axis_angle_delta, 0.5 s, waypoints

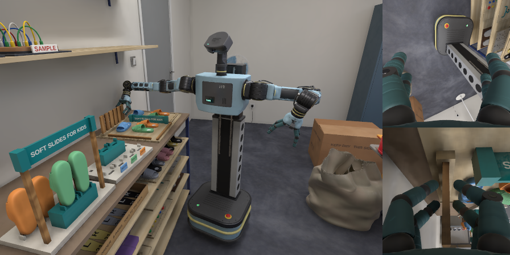R 193 -734 82, 59 18 -79, -30 95 0, 21, tips 19 -19 131, 19 18 131, -19 18 131, -19 -18 131. L 242 412 138, -13 -37 -92, 6 -93 36, 112, tips 19 66 131, 19 -66 131, -19 -66 131, -19 66 131. Base. Camera 1348 531 594, -81 -47 -37, -49 87 -2

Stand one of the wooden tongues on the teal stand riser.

right position: 0.0 0.0 -0.1; rotation: -0.36 -0.86 -0.36 0.1; gripper: 0.6; thumb: 0.0 0.8 0.0; index: 0.0 -0.8 0.0; middle: 0.0 -0.8 0.0; ring: 0.0 0.7 0.0
left position: 0.0 0.0 0.0; rotation: -0.54 0.84 0.00 0.1
base: 0.0 0.0 0.0
